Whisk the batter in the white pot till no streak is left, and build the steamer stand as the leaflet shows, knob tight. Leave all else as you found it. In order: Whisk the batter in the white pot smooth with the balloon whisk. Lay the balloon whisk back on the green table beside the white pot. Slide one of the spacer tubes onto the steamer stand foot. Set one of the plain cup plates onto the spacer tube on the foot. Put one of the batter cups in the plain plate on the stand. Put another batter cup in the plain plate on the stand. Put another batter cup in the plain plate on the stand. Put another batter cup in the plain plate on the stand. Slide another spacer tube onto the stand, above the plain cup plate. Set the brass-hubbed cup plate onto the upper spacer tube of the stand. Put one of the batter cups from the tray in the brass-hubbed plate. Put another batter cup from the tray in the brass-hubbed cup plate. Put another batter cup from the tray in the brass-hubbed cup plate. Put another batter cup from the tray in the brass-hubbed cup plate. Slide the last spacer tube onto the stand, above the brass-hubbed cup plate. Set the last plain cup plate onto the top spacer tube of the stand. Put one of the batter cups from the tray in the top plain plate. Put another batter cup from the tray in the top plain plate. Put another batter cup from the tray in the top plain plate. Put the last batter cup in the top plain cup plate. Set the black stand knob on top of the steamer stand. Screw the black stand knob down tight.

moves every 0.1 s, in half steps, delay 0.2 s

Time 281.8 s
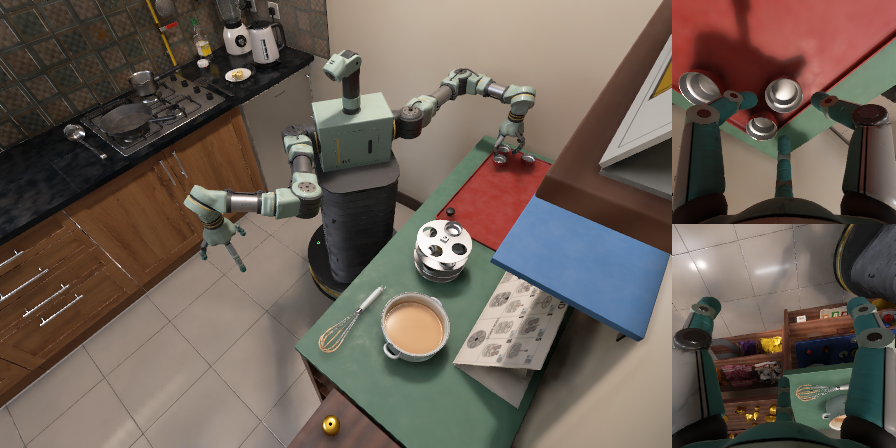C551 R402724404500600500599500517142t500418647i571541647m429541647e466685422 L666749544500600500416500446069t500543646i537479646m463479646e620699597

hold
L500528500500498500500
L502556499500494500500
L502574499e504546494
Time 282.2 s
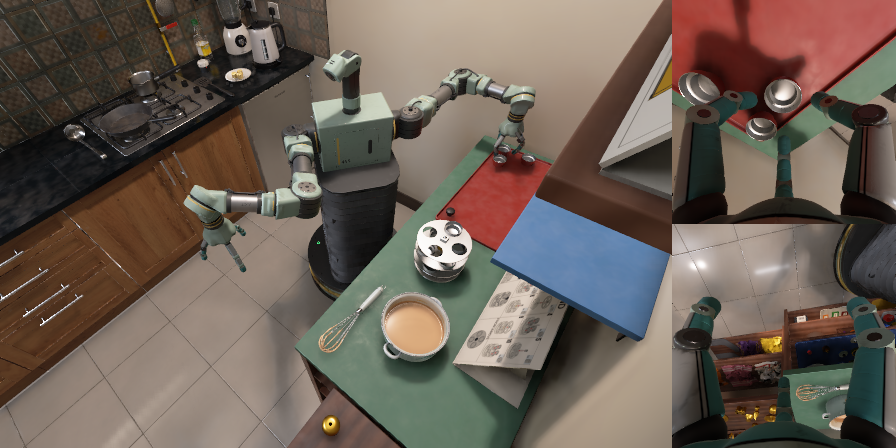C551 R402724404500600500599500517142t500418647i571541647m429541647e466685422 L665749544500600500416500446069t500543646i537479646m463479646e620699597

L500570500e502546495
L498548501
L498526501
hold
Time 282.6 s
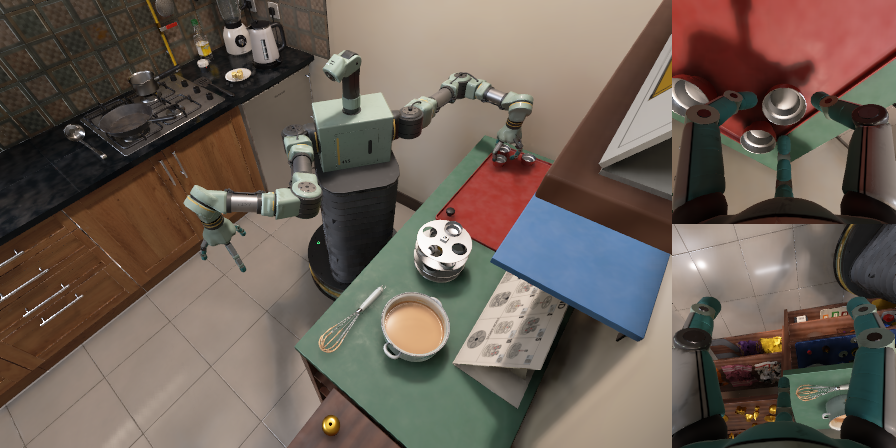C551 R402724404500600500599500517142t500418647i571541647m429541647e466685422 L666759544500600500417500443069t500543646i537479646m463479646e620705597

Lt500496500i497502500m503502500
Li496502500m504502500
Lt500496500i496502500m504502500
Lt500496500i496503500m504502500
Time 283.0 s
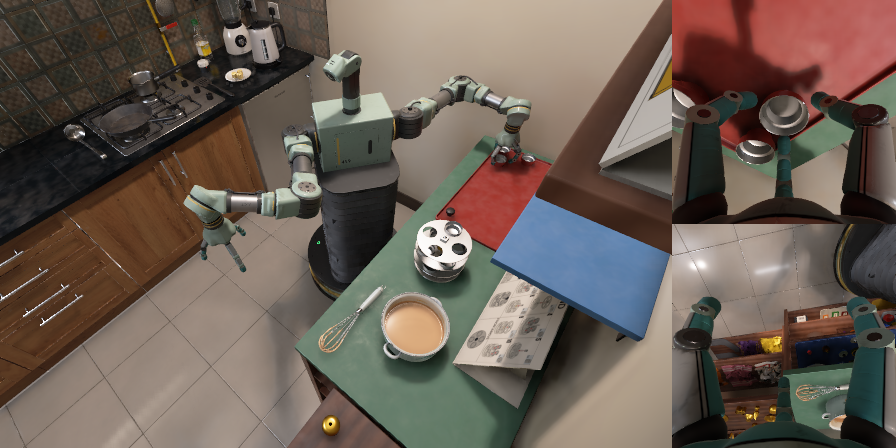C551 R402724404500600500599500517142t500418647i571541647m429541647e466685422 L666762544500600500418500443066t500541646i536479647m464479646e620706596

Lt500496500i496503500m504503500
Lt500496500m504502500
Lt500495499i493504498m507504498
Lt500490497i486507495m514508495
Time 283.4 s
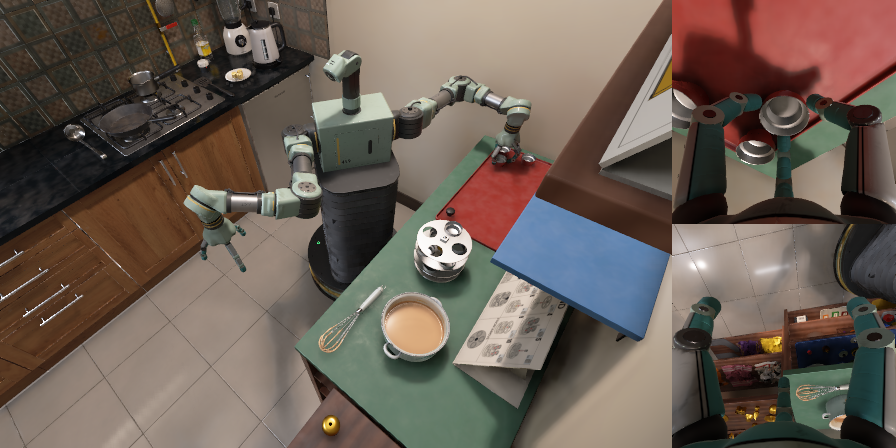C551 R402724404500600500599500517142t500418647i571541647m429541647e466685422 L666762544500600500418500443056t500536646i531482647m469482647e620706597

L498492501t500486496i482510493m518510493
L498474501t500488497i485509495m515509495
L498452501t500489497i486508495
L492424496t500490497i487507496m514508496e506458498
